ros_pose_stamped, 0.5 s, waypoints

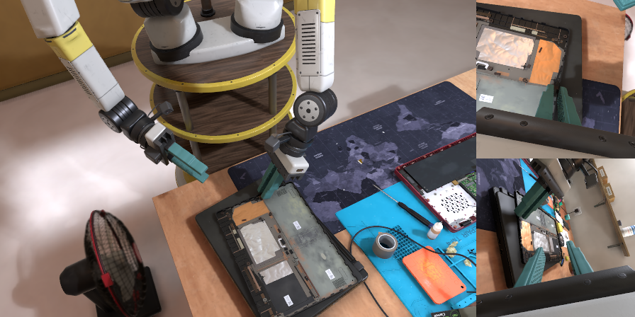R 595 -138 148, 72 64 -25, 29 5 96, 40. L 623 6 54, 8 -46 -89, -98 -18 0, 10. Camera 1109 -110 781, -64 8 -76, 22 97 -8
right_pose: {position: {x: 0.5954, y: -0.1377, z: 0.1480}, orientation: {x: 0.379, y: 0.695, z: 0.574, w: 0.208}}
right_gripper: {position: 0.0404}
left_pose: {position: {x: 0.6227, y: 0.0064, z: 0.0536}, orientation: {x: 0.745, y: -0.623, z: 0.184, w: 0.153}}
left_gripper: {position: 0.0103}

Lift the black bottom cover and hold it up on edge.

right_pose: {position: {x: 0.5979, y: -0.1353, z: 0.1463}, orientation: {x: 0.380, y: 0.695, z: 0.574, w: 0.207}}
left_pose: {position: {x: 0.6232, y: 0.0070, z: 0.0667}, orientation: {x: 0.748, y: -0.619, z: 0.169, w: 0.170}}
left_gripper: {position: 0.0005}
